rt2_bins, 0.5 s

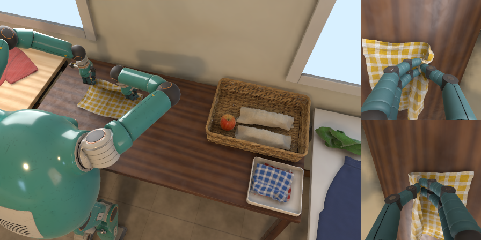R 531 -127 853, 33 -8 -94, -94 2 -34, 0, tips 0 -6 146, 12 4 147, -12 3 148. L 565 121 844, 20 0 -98, 98 0 20, 0, tips 0 7 146, 12 -7 146, -12 -5 147. Base. Camera -381 -610 2050, 56 15 -81, 28 -96 2

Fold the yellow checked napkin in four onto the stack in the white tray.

0 95 128 111 128 128 128 255 128 128 128 128 128 128 128 128 128 102 127 119 128 158 128 255 128 128 128 128 128 128 128 128 128 128 128 128
